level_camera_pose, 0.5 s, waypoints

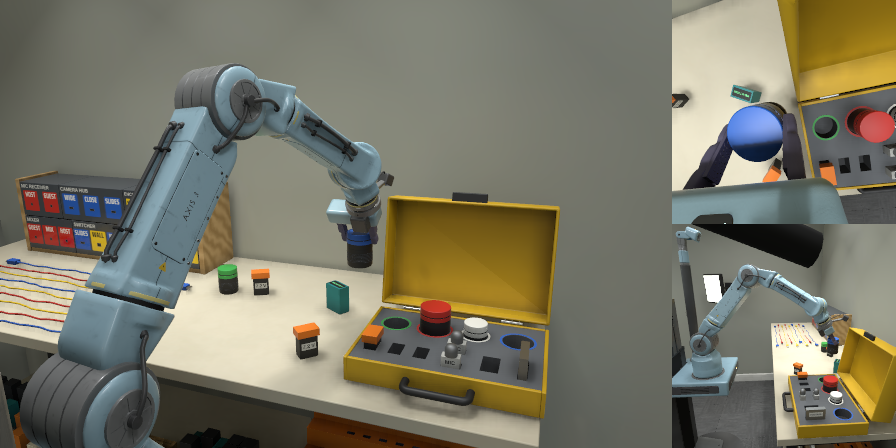R 68 339 1087, 20 86 47, 92 0 -38, 53. Base. Camera 544, -1 27 96, 100 2 0
R517585522520586547592500462053 B500500500

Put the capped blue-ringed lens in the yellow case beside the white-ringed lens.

R557586494519587546592501462043
